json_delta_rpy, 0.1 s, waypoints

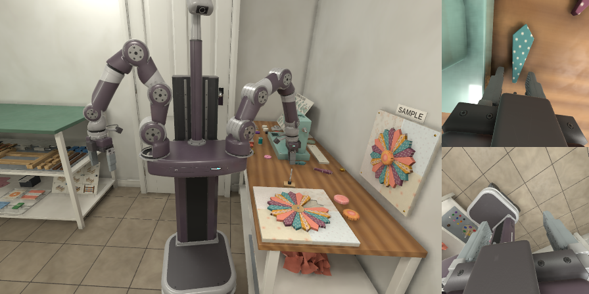R 91 -393 128, 1 0 -100, -56 -83 0, 94. L -101 536 18, 3 13 -99, 98 -20 0, 40. Base. Camera 1006 -48 576, -91 14 -38, 14 99 3

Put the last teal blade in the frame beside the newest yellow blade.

{"right": {"position": {"x": 0.0, "y": 0.2, "z": 0.1}, "rotation": {"roll": 0.0, "pitch": 0.1, "yaw": 0.0}}, "left": {"position": {"x": 0.2, "y": 0.3, "z": -0.3}, "grip": 0.10}, "base": {"forward": 0.7, "left": 0.1, "turn_left": 0.0}}
